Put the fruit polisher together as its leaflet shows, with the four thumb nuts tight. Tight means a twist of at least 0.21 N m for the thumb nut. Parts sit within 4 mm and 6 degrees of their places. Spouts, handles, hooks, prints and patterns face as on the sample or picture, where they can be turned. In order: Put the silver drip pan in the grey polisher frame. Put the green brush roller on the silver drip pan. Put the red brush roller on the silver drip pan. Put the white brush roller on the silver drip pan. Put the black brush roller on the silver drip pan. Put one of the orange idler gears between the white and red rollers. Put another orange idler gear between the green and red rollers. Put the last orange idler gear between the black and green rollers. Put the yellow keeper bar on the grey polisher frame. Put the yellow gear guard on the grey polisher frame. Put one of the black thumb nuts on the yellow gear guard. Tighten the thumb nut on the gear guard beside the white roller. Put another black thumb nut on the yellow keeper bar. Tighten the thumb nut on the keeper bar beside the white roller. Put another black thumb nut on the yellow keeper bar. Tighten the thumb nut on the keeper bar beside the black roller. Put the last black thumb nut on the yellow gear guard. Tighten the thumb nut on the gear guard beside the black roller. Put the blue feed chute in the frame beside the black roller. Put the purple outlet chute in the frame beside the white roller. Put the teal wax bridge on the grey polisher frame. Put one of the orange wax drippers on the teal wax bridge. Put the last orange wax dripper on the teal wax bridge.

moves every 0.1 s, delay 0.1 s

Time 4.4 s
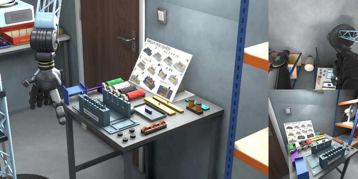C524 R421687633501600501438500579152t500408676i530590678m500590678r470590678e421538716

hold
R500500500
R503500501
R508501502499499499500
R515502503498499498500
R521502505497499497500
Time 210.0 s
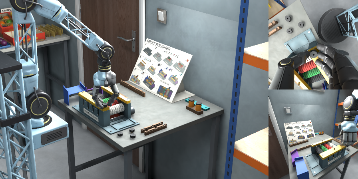C524 R463740763499600500400499493024t500477676i530520678m500524678r470520678e380599727

R500500500499538500500t500505499
R500499500500542500500t500506498i500499500m500495499r500499500
R500499500500544500500t500507498i500499500r500499500
R499499500500545500500t500508498i500497500m500493499r500497500
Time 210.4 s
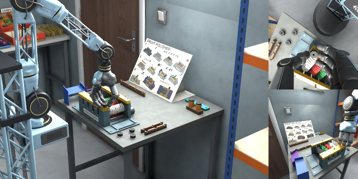C524 R463740763499600500409499542022t500478675i530520677m500523678r470520677e380599728

R499500500499545500500t500509497m500493498
R499500500499545500500i500497499m500493498r500497499
R499500500500545500500t500510497
R499499500500545500500m500493498
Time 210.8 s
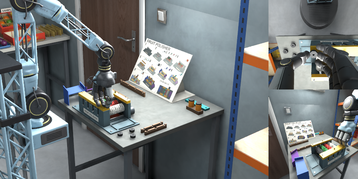C524 R463740763499600500451500587021t500478675i530517677m500522678r470517677e380599728

R499499501500544500500i500499500r500499500
R500500501499544500500m500492498
R499500501499545500500
R500500502500545500500
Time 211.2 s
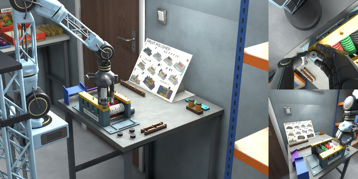C524 R463740763500600500512500599021t500478675i530516676m500522678r470516676e380599729

R500500502500545500500i500499500m500492498r500499500
R500500501500545500500
R500500502500545500500
R500499502500544500500
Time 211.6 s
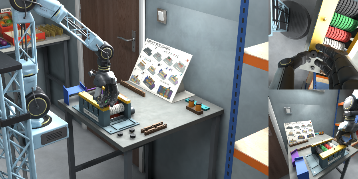C524 R463740763499600500569500573021t500478675i530515676m500522678r470515676e380599729

R501500502500544500500
R501500502499545500500
R501500502499545500500
R501500502500545500500
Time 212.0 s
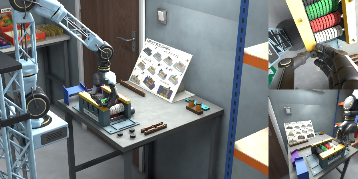C524 R463740763499600500598501518021t500478675i530515676m500522678r470515676e379599730

R501499502500545500500
R501499501500545500500
R502500501500544500500t500510496m500491497
R502500501500544499500
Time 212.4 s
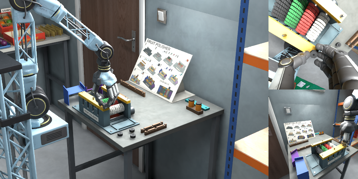C524 R462740763499600500590501456021t500478675i530515676m500523678r470515676e379599730

R502500501499545500500
R502499501499545500500
R502499501500545500500
R502499500500545499500
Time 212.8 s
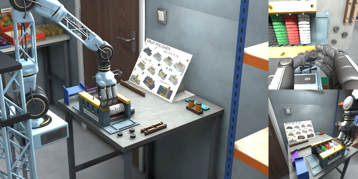C524 R463740763499600500547500412021t500478675i530515676m500523678r470515676e379599731

R502499500500545500500
R502499500500544500500
R502499499500545500500
R502499499500545500500
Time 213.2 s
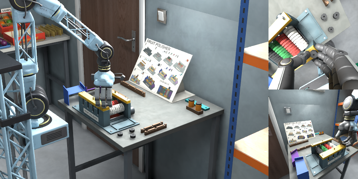C524 R463740764499600500486500401021t500479675i530515676m500523678r470515676e379599731

R501499499499545500500
R501499499499542500500
R501499499500538500500
R501499499500529500500
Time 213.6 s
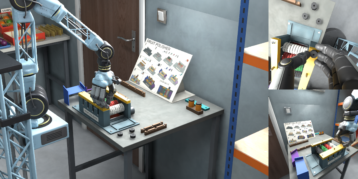C524 R463740764499600500431499428021t500479675i530515676m500523678r470515676e379599732

R500499499500516500500
hold
hold
R499499499500498500500t500507498m500492498
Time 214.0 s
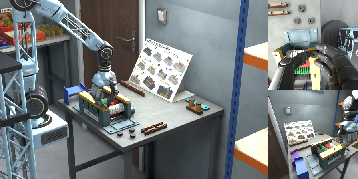C524 R463740763499600500414499449021t500479675i530515676m500523678r470515676e379599732

R499499499500496500500t500503499m500497499
R499498498500490499500t500499500m500501500
R499498499500483499500i500501500r500501500
R499498499500471500500i500502500m500501500r500502500
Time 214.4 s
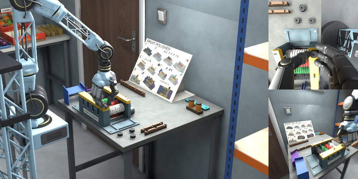C524 R463740763499600500417500444023t500477676i530515676m500524678r470515676e379599732

R500498499500461500500t500500499m500501500
R500499499500456500500t500499499i500503500m500503500r500503500
R500499500500455500500t500497499i500505500m500505500r500505500
R500500500500455500500t500497499i500504500m500503500r500504500
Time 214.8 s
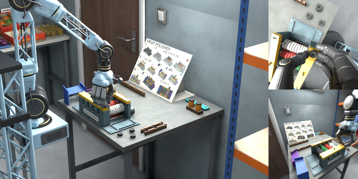C524 R463739763500600500453500412027t500475675i530517676m500525678r470517676e378599731

R501500500501455500500t500498500m500501500
R500500500501455500500i500504501r500504501
R501500500500455500500t500499501i500505502m500499500r500505502
R501500500500455500500i500505502r500505502
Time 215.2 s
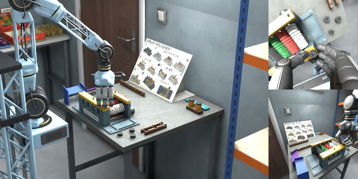C524 R463739763500600500515500401032t500472675i530521676m500528679r470521676e378599730

R500500500500456500500
R500500500501456500500
R500500500501455500500i500501500r500501500
R500500501500455500500i500501500r500501500
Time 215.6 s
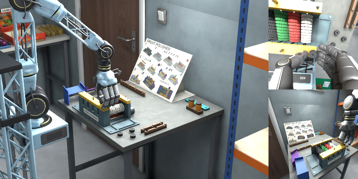C524 R463739763500600500570500429032t500471676i530526678m500527678r470526678e379599730

R500500501500455500500
R500500500500456500500
R500500500501456500500
R500500500500455500500
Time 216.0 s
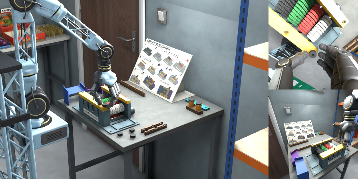C524 R463739763500600500599500484032t500471676i530526678m500527678r470526678e379599730

R500500500500455500500
R500500501500455500500
R500500500501456500500
R500500500500456500500
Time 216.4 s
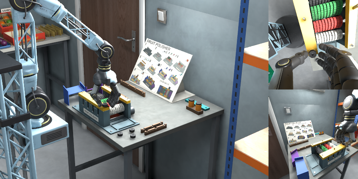C524 R463739763500600500589500546032t500471676i530527678m500527678r470527678e379599729

R500500500500455500500
R500500500500455500500
R500500500500455500500
R499499500500456500500
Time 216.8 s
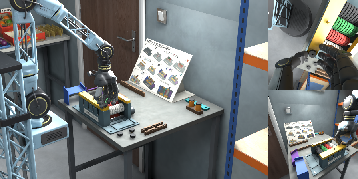C524 R463739763500600500545500589032t500471676i530527678m500527678r470527678e380599729

R499500500500456500500
R499500500501455500500
R500500500501455500500
R500500500500455500500
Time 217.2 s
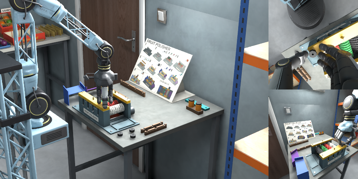C524 R463739763500600500484500599032t500471676i530527678m500527678r470527678e379599728

R500500500500455500500
R500500500500456500500
R500500500500456500500
R500500499500455500500
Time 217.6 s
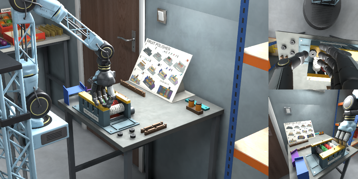C524 R463739763500600500428500570032t500471676i530527678m500527678r470527678e380599727

R500500499500455500500
R500501500500456500500
R499502500500461500500
R500502500500475500500
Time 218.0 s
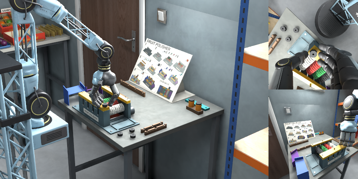C524 R463739763500600500401500514032t500471676i530527678m500527678r470527678e380599727

hold
hold
Rm500499500
Rt500504500i500496500m500495500r500496500
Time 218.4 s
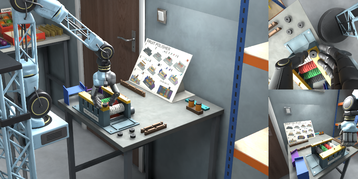C524 R463740763500600500400500492032t500471676i530527678m500527678r470527678e381599727

R501500499500501500500t500507500i500493500m500492500r500493500
R501500499500503500500t500510500i500490500m500490500r500490500
R501500500500505500500t500505500i500495500m500499499r500495500
R501500500500509500500t500499500i500495500m500499499r500495500
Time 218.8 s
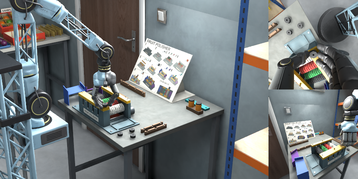C524 R463740763500600500400500495023t500477676i530519678m500523679r470519678e381599727

R500500500500514500500t500503498i500499499m500494498r500499499
R500500500500522500500t500508497i500498499m500491498r500498499
R500500500500530500500t500512496i500496498m500490497r500496498
R500500500500538500500t500512496
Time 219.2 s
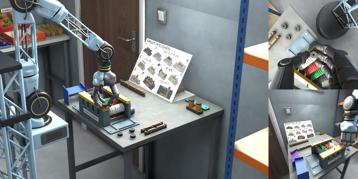C524 R463740763500600500402500519022t500478676i530516677m500523679r470516677e381599727

R500499500500542500500m500490497
R499499500500544500500
R500500500500545500500m500489497
R500500501500545500500
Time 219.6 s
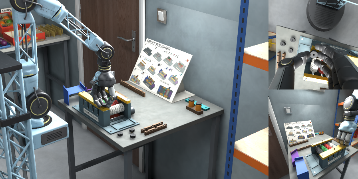C524 R463740763500600500429500570021t500479675i530513676m500523679r470513676e380599727

R500499501499545500500
R500499501499545500500
R500500501500545500500
R500500501500545500500
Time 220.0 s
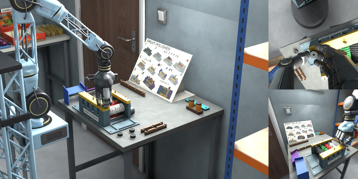C524 R463740763499600500485500599021t500479676i530513676m500523679r470513676e380599728

R500499501500545500500
R501499501499545500500
R501499501499544500500
R501500501500544500500
